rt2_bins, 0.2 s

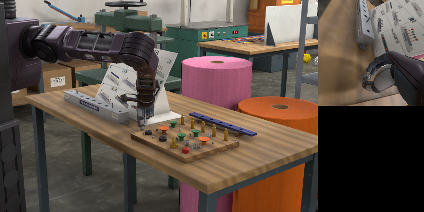R 352 -325 20, 0 0 -100, 83 55 0, 23, tips 13 22 105, 20 57 105, 5 57 105, -8 34 55, -18 33 50. Base. Camera -1039 -1154 550, 85 46 -27, 48 -88 0

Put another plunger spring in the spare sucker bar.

0 128 128 128 128 128 128 183 128 128 128 128 128 128 128 128 128 128 128 128 128 128 128 128 128 128
